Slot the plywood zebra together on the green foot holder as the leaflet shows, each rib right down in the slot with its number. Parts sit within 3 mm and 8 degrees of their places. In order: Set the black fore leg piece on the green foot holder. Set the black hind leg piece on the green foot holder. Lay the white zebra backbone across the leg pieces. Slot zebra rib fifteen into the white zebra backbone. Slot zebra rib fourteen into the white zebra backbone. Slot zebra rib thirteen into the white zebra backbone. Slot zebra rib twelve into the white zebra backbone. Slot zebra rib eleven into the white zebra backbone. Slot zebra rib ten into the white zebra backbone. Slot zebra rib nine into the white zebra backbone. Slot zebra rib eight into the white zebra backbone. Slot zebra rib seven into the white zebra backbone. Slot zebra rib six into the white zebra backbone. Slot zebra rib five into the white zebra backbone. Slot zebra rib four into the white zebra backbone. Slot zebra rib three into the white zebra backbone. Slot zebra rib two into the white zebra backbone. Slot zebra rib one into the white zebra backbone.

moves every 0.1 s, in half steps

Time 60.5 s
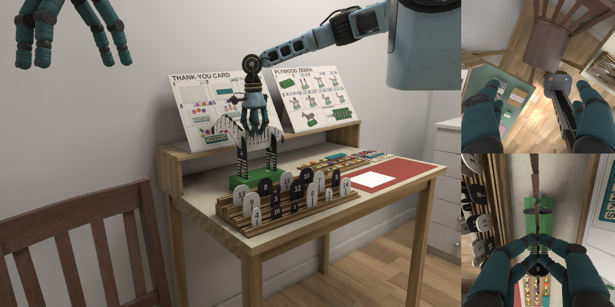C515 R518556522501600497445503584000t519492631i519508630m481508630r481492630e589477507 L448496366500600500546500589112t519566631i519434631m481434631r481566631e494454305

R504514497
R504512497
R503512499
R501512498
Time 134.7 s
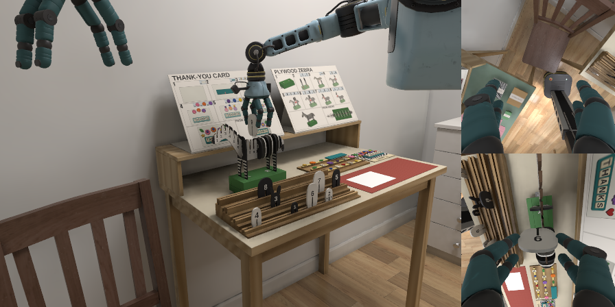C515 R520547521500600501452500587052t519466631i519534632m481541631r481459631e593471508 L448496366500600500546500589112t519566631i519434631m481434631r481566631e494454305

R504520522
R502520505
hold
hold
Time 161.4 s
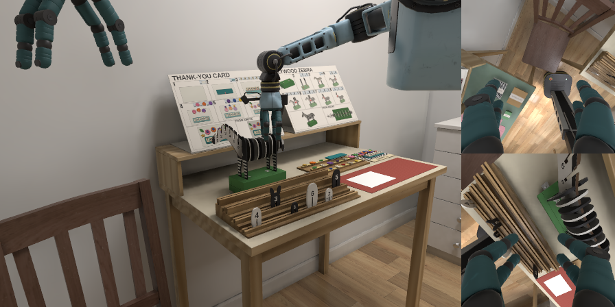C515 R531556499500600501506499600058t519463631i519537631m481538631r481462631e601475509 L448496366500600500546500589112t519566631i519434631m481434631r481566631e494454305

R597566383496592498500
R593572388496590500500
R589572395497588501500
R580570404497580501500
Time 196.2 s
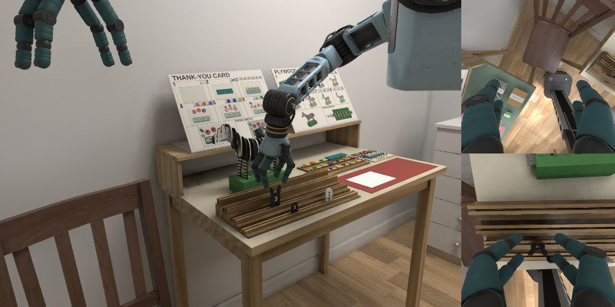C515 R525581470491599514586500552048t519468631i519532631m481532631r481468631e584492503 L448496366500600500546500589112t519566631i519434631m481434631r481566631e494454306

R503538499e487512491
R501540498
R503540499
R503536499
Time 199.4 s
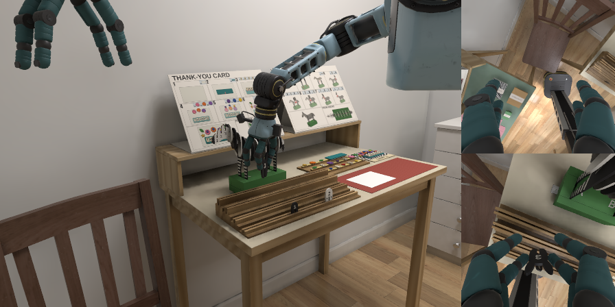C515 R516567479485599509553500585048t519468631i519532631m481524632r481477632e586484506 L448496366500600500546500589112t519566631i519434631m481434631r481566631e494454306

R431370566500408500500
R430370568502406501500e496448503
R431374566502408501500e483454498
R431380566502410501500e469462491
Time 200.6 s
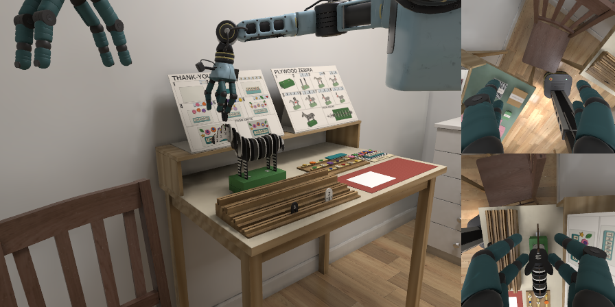C515 R489532503485598491447499585048t519468631i519532631m481524632r481477632e575472502 L448496366500600500546500589112t519566631i519434631m481434631r481566631e494454305

hold
hold
R504504497
R504510497503498499500
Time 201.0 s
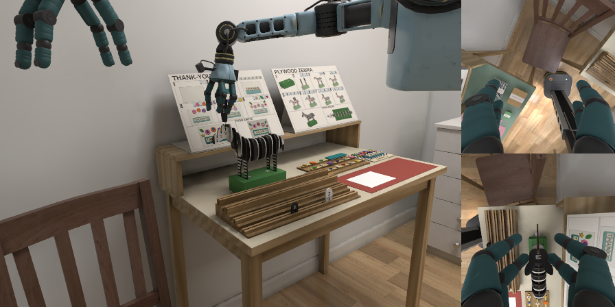C515 R489532503484598492447499585048t519468631i519532631m481524632r481477632e574472501 L448496366500600500546500589112t519566631i519434631m481434631r481566631e494454305

R504520497
R503526499
R503530499500500500500
R504532500
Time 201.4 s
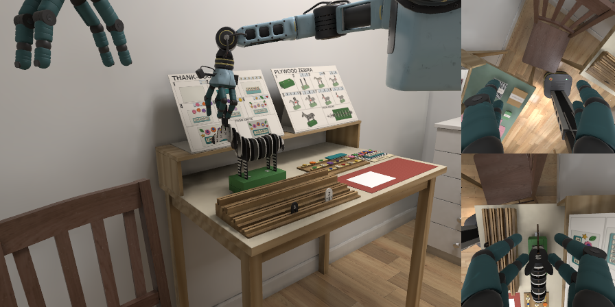C515 R489537503485599492446498584048t519468631i519532631m481524632r481477632e574473501 L448496366500600500546500589112t519566631i519434631m481434631r481566631e494454305

R503528499
R504526500
R503524499
R503522499
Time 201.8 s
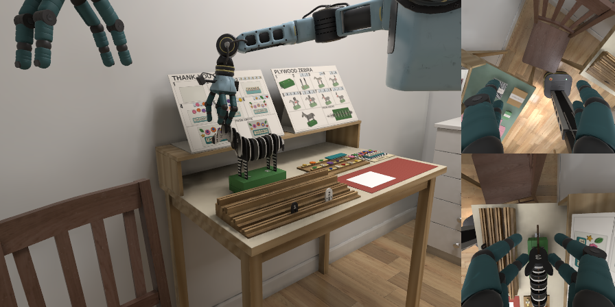C515 R489542503485599492446499584048t519468631i519532631m481524632r481477632e574475501 L448496366500600500546500589112t519566631i519434631m481434631r481566631e494454305

R503522499
R503520499
R503518499
R503514499
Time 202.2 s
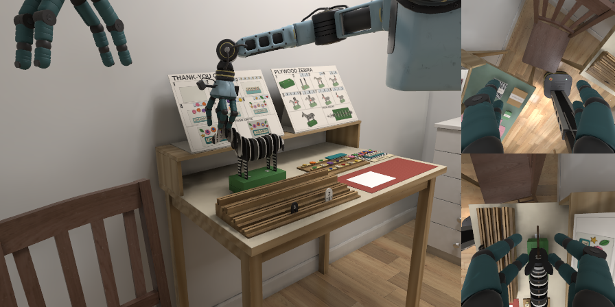C515 R489545503485599492447499584048t519468631i519532631m481524632r481477632e573477501 L448496366500600500546500589112t519566631i519434631m481434631r481566631e494454305

R503508499
hold
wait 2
Rm500498500r500502500
Rm500499500r500499500
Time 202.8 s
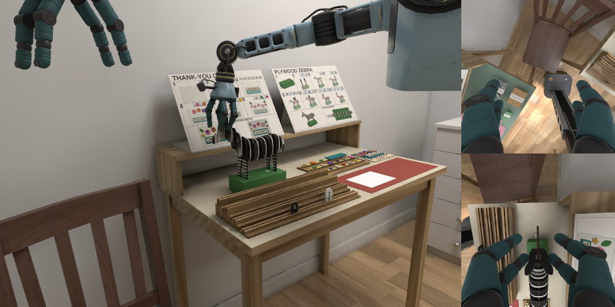C515 R489546503485599492447498584048t519468631i519532631m481524632r481477632e573478501 L448496366500600500546500589112t519566631i519434631m481434631r481566631e494454305

Rt500498500i500502500m500502500r500498500
Rm500503500r500497500
Rt500501500i500499500
Rt500501500m500505499r500496499
Rm500507499r500493499
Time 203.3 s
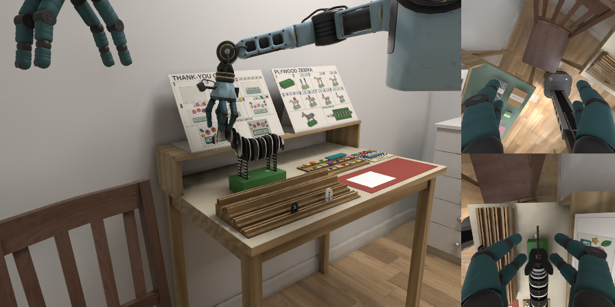C515 R489546503485599492447498584048t519468631i519532631m481528632r481472632e573478501 L448496366500600500546500589112t519566631i519434631m481434631r481566631e494454305

Rm500505499
R503488499r500497500
R503468499r500499500
R503440499500502500500
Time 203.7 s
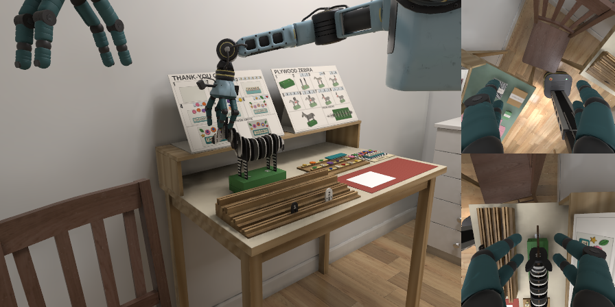C515 R489543503485599492447498584048t519468631i519532631m481532631r481468631e573477501 L448496366500600500546500589112t519566631i519434631m481434631r481566631e494454305

R505414498500508500500
R530416489501522498500
R571438475500538496500
R608482463501552494500e594476536
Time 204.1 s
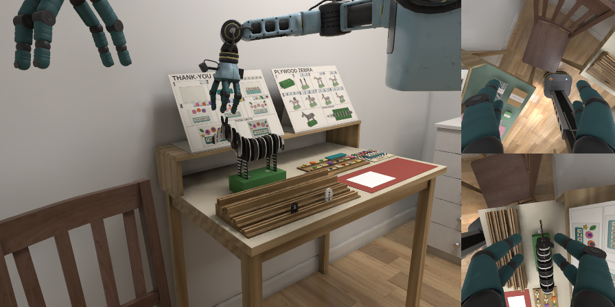C515 R495531501485599495458498591048t519468631i519532631m481532631r481468631e578471503 L448496366500600500546500589112t519566631i519434631m481434631r481566631e494454305

R631524459502560492500
R637556455500564491500
R635576454498566490500
R631586454497566492500
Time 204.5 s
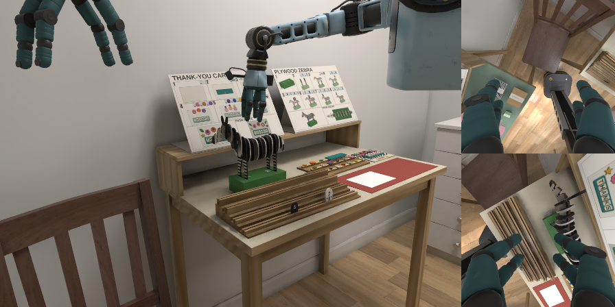C515 R516540494488599501493498600048t519468631i519532631m481532631r481468631e596471508 L448496366500600500546500589112t519566631i519434631m481434631r481566631e494454305

R628592455497566492500
R627596457497566492500
R625596458496566491500
R624598459495566493500
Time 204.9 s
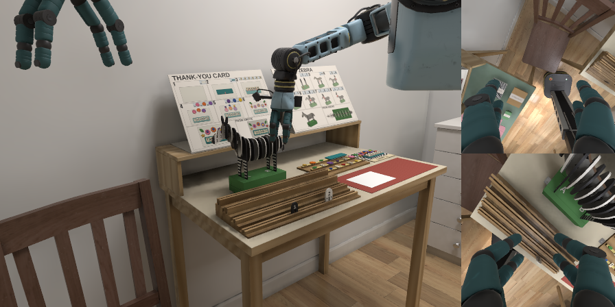C515 R537556487493600503531499595048t519468631i519532631m481532631r481468631e609476509 L448496366500600500546500589112t519566631i519434631m481434631r481566631e494454306

R619600459495566493500
R616598460496564494500
R611596462495562493500
R603590465496556496500
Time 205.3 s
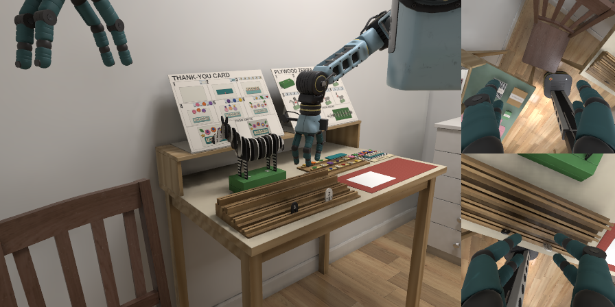C515 R556572481497600502563500578048t519468631i519532631m481532631r481468631e618480508 L448496366500600500546500589112t519566631i519434631m481434631r481566631e494454306

R592584468496552496500
R579572473496544496500
R567562478495538497500
R552550481496530498500e501508498
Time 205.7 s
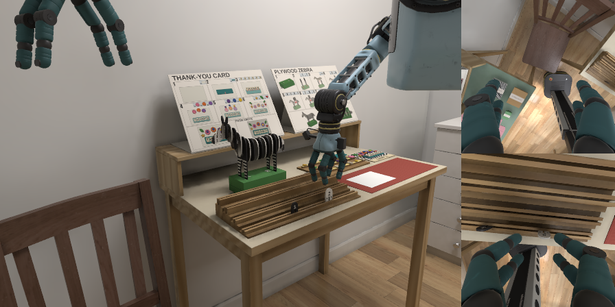C515 R569584477499600500580500560048t519468631i519532631m481532631r481468631e622483507 L448496366500600500546500589112t519566631i519434631m481434631r481566631e494454306

R540542487498524499500
R525528490498516499500
R514516494
R506506496500504500500
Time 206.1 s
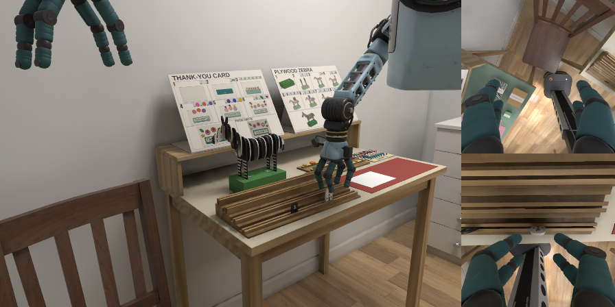C515 R572589475500600499585501552048t519468631i519532631m481532631r481468631e622484507 L448496366500600500546500589112t519566631i519434631m481434631r481566631e494454306

hold
hold
hold
R502510501t500505500i500495500m500495500r500505500
R502522501
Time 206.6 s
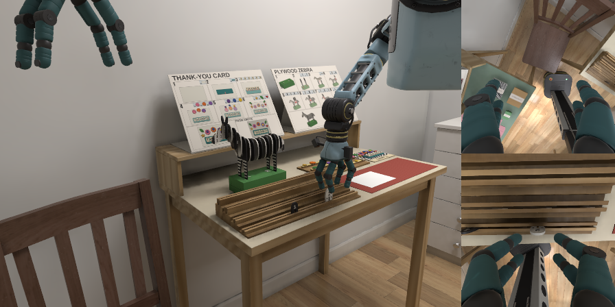C515 R573589475500600500586501552046t519469631i519531631m481532631r481469631e622484507 L448496366500600500546500589112t519566631i519434631m481434631r481566631e494454306

R502534501t500501500i500498500m500497500r500503500
R501538498t500506499i500491498m500490498r500510498
R501536498t500503499i500496499m500495499r500505499
R501530498t500507499i500490498m500490498r500510498
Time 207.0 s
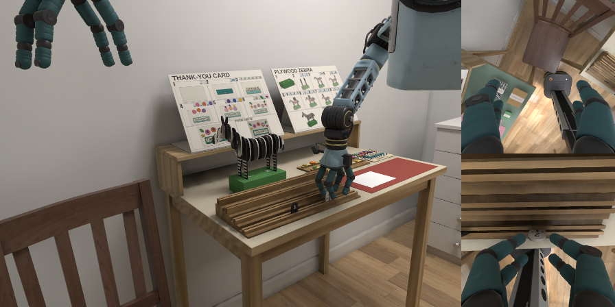C515 R573595476500600500586500552033t519475630i519524630m481524630r481477630e618487507 L448496366500600500546500589112t519566631i519434631m481434631r481566631e494454306

R501520498t500498501i500503501m500503501r500496501
Rm500505501
hold
hold
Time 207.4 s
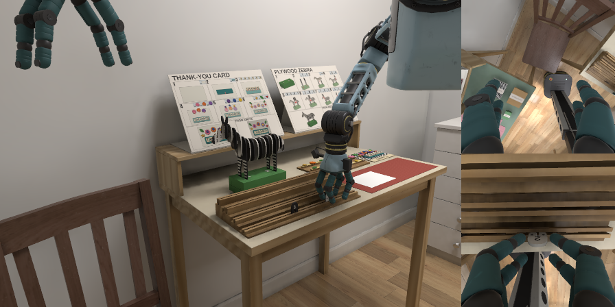C515 R572598475500600500586500552036t519473631i519526631m481526631r481474631e616488507 L448496366500600500546500589112t519566631i519434631m481434631r481566631e494454306

hold
hold
Rt500507500i500496501
hold
Ri500495500
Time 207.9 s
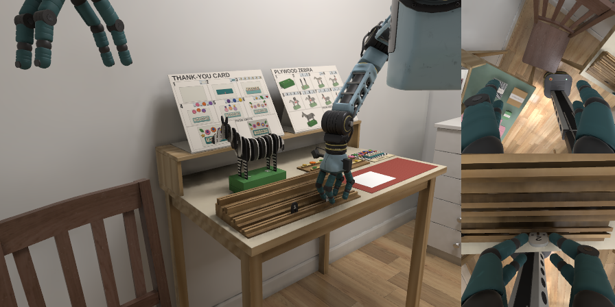C515 R572598475500600500586500552028t519479631i519524632m481527631r481473631e616488507 L448496366500600500546500589112t519566631i519434631m481434631r481566631e494454306

Ri500494500
Rt500501500i500494499
Rt500502500i500494499
Rt500504499i500493498
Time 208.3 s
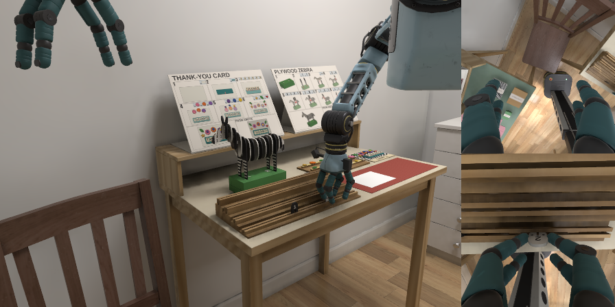C515 R572598475500600500586500552026t519479632i519521632m481527631r481473631e616488507 L448496366500600500546500589112t519566631i519434631m481434631r481566631e494454306

Rt500505499i500492498
Rt500506498
Rt500507498
Rt500507497
hold
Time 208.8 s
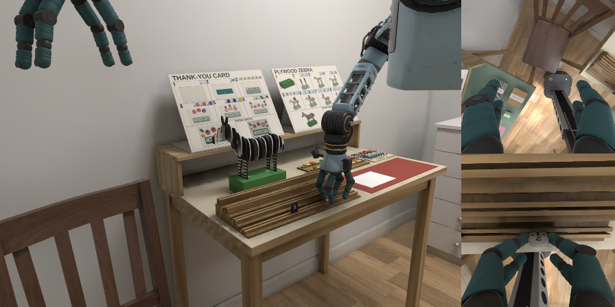C515 R572598475500600500586500552024t519480631i519521632m481527631r481473631e616488507 L448496366500600500546500589112t519566631i519434631m481434631r481566631e494454306

hold
R503480499
R500460500500498500500
R494434504500494500500
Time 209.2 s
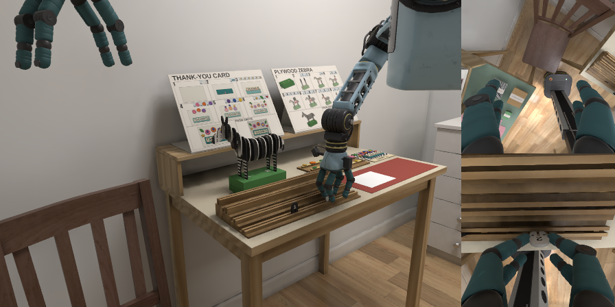C515 R573596476500600500586500552024t519481630i519522632m481527631r481473631e618487507 L448496366500600500546500589112t519566631i519434631m481434631r481566631e494454306

R481418506500486500500
R453404517500470500500
R426398527501452498500
R401392537501438498500
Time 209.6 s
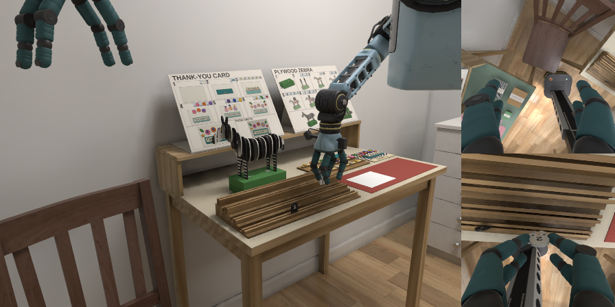C515 R566581478500600500578500563024t519481630i519522632m481527631r481473631e622482507 L448496366500600500546500589112t519566631i519434631m481434631r481566631e494454306

R389390542501432498500e449472512
R384388544500428500500
R382388543500428500500
R382390543500428500500
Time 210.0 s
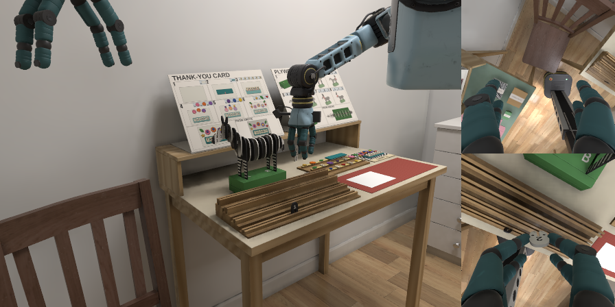C515 R548563485500600500547500588024t519481630i519522632m481527631r481473631e614478509 L448496366500600500546500589112t519566631i519434631m481434631r481566631e494454306

R382392543501428498500
R381392545502428501500
R379394544502428501500
R378398546502430501500
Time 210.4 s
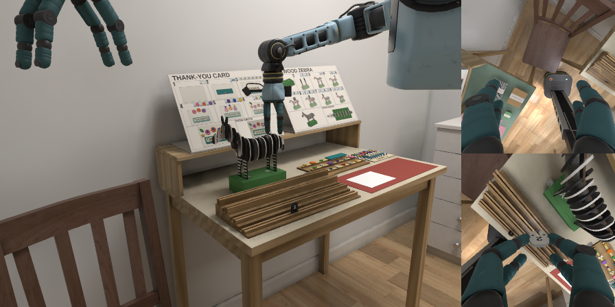C515 R528546493501600501508499600024t519481630i519522632m481527631r481473631e600473509 L448496366500600500546500589112t519566631i519434631m481434631r481566631e494454306

R378402546502430501500
R378408546502430501500e394468471
R379418544502432501500e387472461
R387448542502438501500e391482454
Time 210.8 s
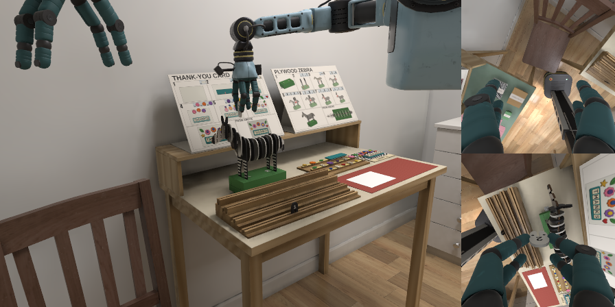C515 R507530501501600501469500595024t519481630i519522632m481527631r481473631e583468505 L448496366500600500546500589112t519566631i519434631m481434631r481566631e494454305

R401480537502446501500
R435522526504462502500
R468550515503478504500
R492560507
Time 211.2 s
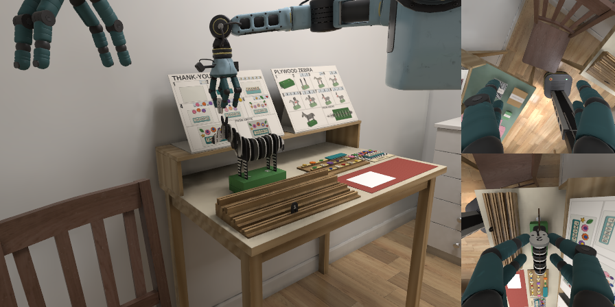C515 R493530506501600501446500584024t519481630i519522632m481527631r481473631e570469499 L448496366500600500546500589112t519566631i519434631m481434631r481566631e494454305

R503552504
R506532501
R504516500
hold
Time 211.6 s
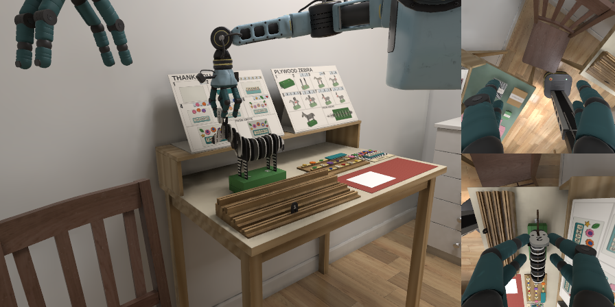C515 R494537506500600502445499584024t519481630i519522632m481527631r481473631e570472499 L448496366500600500546500589112t519566631i519434631m481434631r481566631e494454305

hold
R503500499
hold
R504502500504500502500
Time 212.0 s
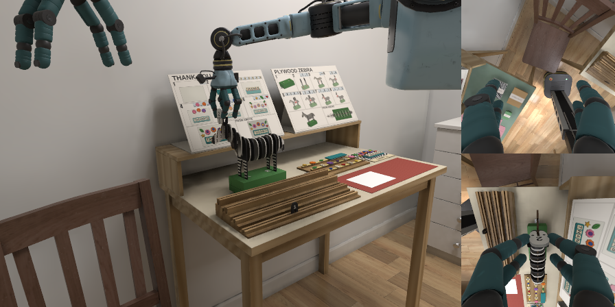C515 R493537506500600502445498584024t519481630i519522632m481527631r481473631e570472499 L448496366500600500546500589112t519566631i519434631m481434631r481566631e494454305

R505506498508500506500
R506514496512500508500
R504524496
R504530497
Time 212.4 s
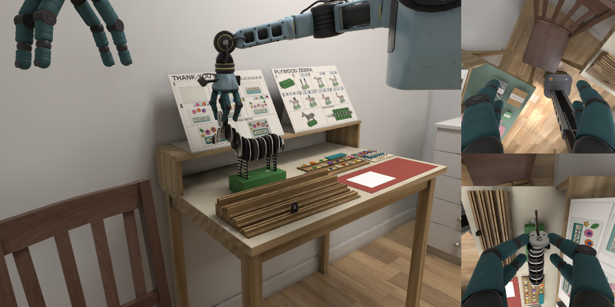C515 R494540506496600507446492583024t519481630i519522632m481527631r481473631e572472500 L448496366500600500546500589112t519566631i519434631m481434631r481566631e494454305

R503536499
R503534499
R503528499
R504522500
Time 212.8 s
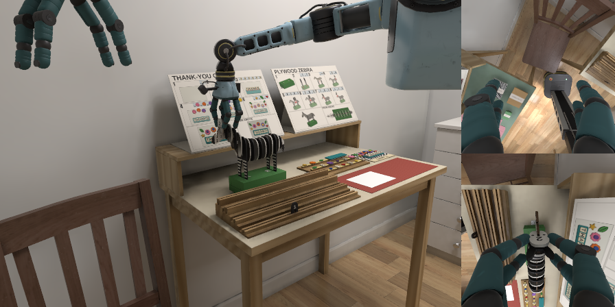C515 R494545506496600507445492583024t519481630i519522632m481527631r481473631e572475500 L448496366500600500546500589112t519566631i519434631m481434631r481566631e494454305

R503520499
R503520499
R503520499
R503518499
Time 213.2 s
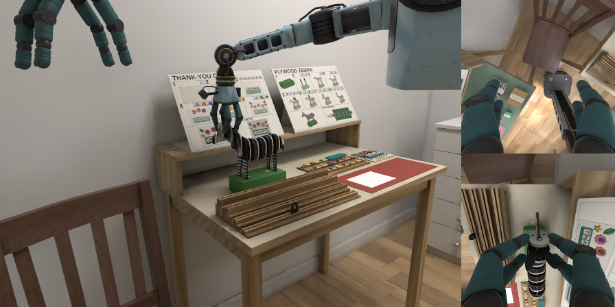C515 R494549506496600507446492583024t519481630i519522632m481527631r481473631e571476499 L448496366500600500546500589112t519566631i519434631m481434631r481566631e494454305

R503516499
R503512499
hold
hold
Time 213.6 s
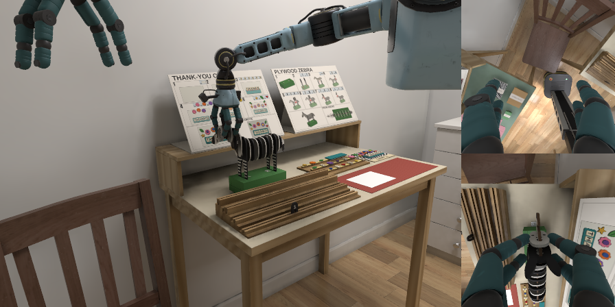C515 R494551506496600507445492583024t519481630i519522632m481527631r481473631e571477499 L448496366500600500546500589112t519566631i519434631m481434631r481566631e494454305

hold
Rt500499501i500497499
Rt500500501i500499500
Rt500499500i500501500m500501500r500499500
Rt500498499i500503500m500504500r500496500
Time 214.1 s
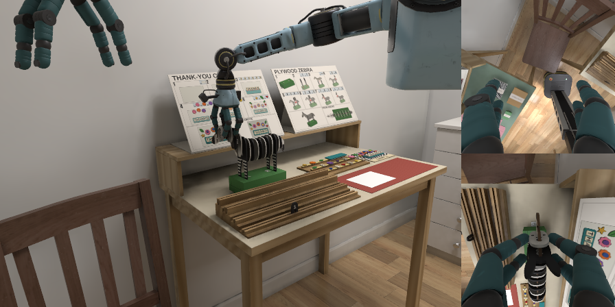C515 R494551506496600507445492583027t519479631i519523632m481527631r481473631e571477499 L448496366500600500546500589112t519566631i519434631m481434631r481566631e494454305

Rt500497499i500503500m500502500r500498500
Rm500499500r500501500
Rt500496500i500504499
Rt500497501i500503499
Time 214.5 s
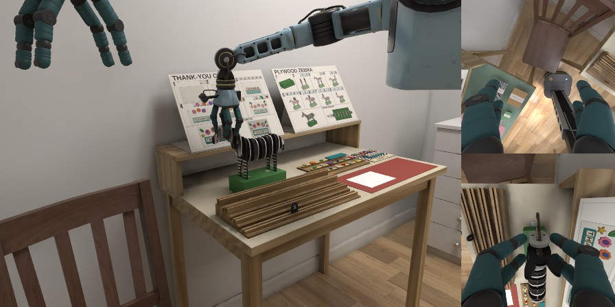C515 R494551506496600507445492583035t519475630i519526632m481528631r481472631e571477499 L448496366500600500546500589112t519566631i519434631m481434631r481566631e494454305

R503494499t500497501
R503476499
R503450499500502500500
R504420497500508500500i500499500
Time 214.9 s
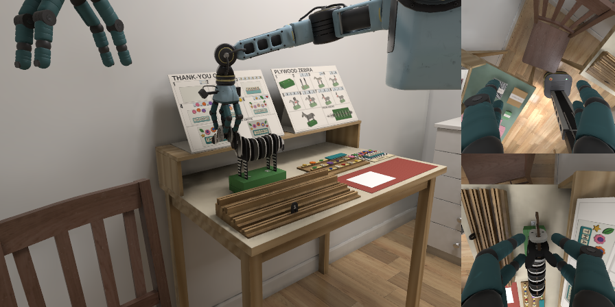C515 R494547506496600507446492584038t519473631i519528631m481527631r481473631e571476500 L448496366500600500546500589112t519566631i519434631m481434631r481566631e494454305

R509398491500518500500
R531394469498536499500
R557408444496554498500
R585460420496566498500e561472526
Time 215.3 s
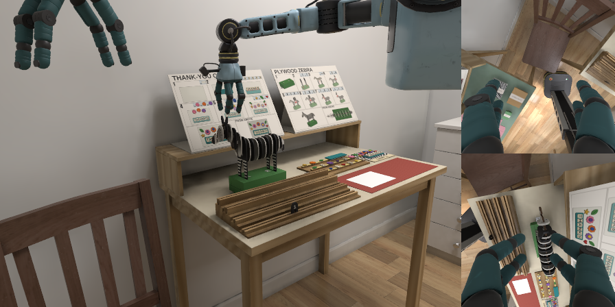C515 R499531500497600507464493593037t519473631i519527631m481527631r481473631e576469502 L448496366500600500546500589112t519566631i519434631m481434631r481566631e494454305

R601512406496572498500e559494525
R606562401496574500500e558510523
R603588402494574499500
R599606407494574499500
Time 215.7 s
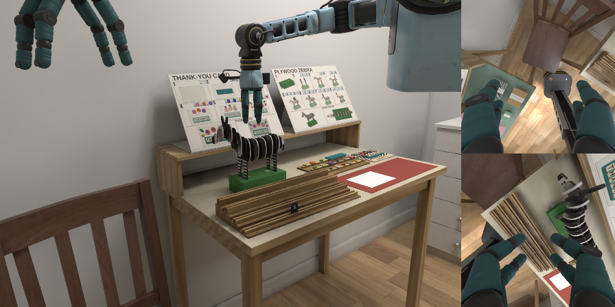C515 R515540485499600506505494600037t519473631i519527631m481527631r481473631e586469506 L448496366500600500546500589112t519566631i519434631m481434631r481566631e494454306

R595614409494574499500
R592620412494572499500
R587622416493572501500
R580624422495570502500
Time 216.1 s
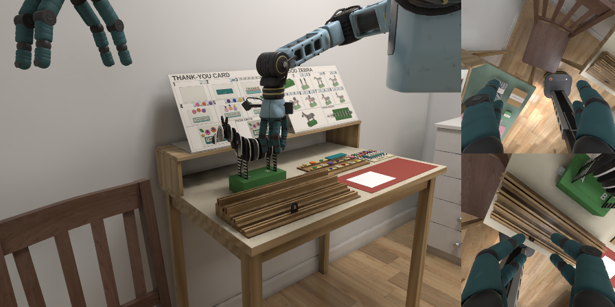C515 R528557472501600504540496592037t519473631i519527631m481527631r481473631e590477507 L448496366500600500546500589112t519566631i519434631m481434631r481566631e494454306

R575624428495570502500
R565618439496564503500
R556608447496558503500
R544594462496548503500e491546487
